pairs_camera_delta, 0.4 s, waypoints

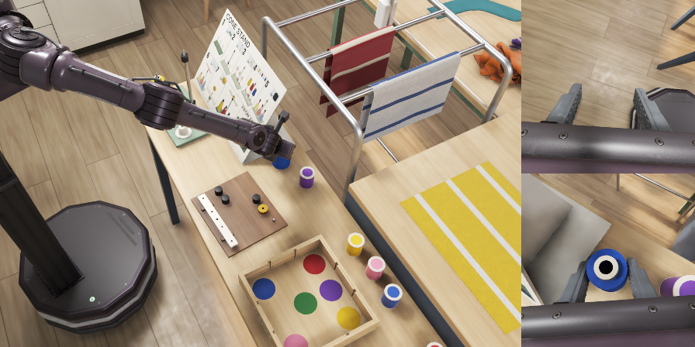R 64 -75 1605, 25 5 97, 90 35 -25, 45. L -856 -485 1840, 32 31 90, 67 60 -44, 64. Base. Camera 1327, 0 -59 -81

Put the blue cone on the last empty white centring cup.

R: position x=-21 y=-37 z=-60 rotation rx=+0.3 ry=+0.8 rz=+0.2 grip=-6 | L: position x=+0 y=+0 z=+0 rotation rx=+0.0 ry=+0.1 rz=+0.0 | base forward=+0 left=+0 turn_left=+0.0
